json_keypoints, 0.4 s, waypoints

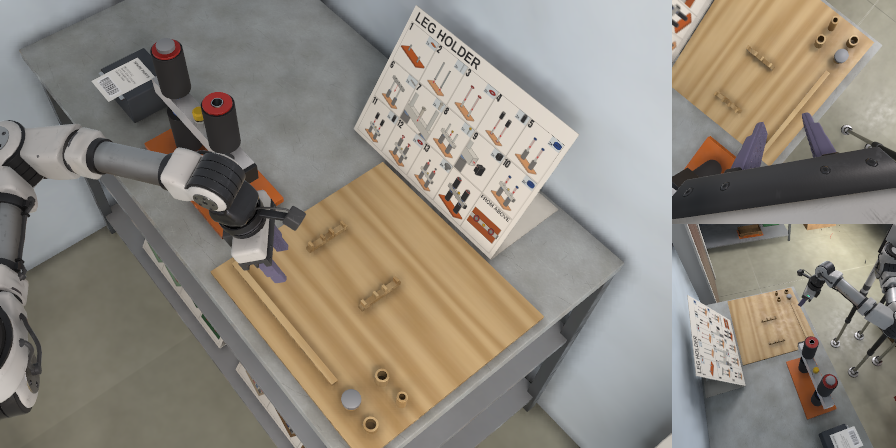R 675 -53 990, 24 -22 -94, -68 -74 0, 49. Camera 324 -583 2039, 37 41 -83, 74 -67 0
{"arm": {"points": [645.3, -26.7, 1103.0, 697.9, -28.1, 989.8, 651.4, -78.5, 989.7]}}

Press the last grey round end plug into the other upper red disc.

{"arm": {"points": [631.1, -161.0, 1030.2, 683.3, -166.4, 917.0, 633.6, -213.6, 917.0]}}
